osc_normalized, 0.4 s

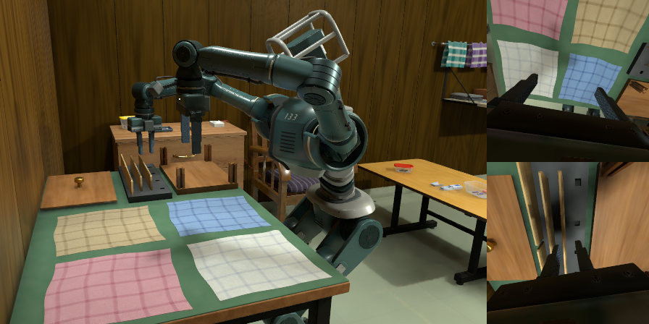R 540 -239 117, 0 -1 -100, -97 -23 0, 28. L 483 251 246, 0 0 -100, 0 -100 0, 110. Base. Camera 684 1186 458, -33 -91 -26, -94 33 2

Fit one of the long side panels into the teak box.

[0.058, 0.111, -0.105, 0.000, 0.008, -0.284, 0.54, 0.000, 0.000, 0.000, 0.000, 0.000, 0.000, -1.00, 0.000, 0.000, 0.000]
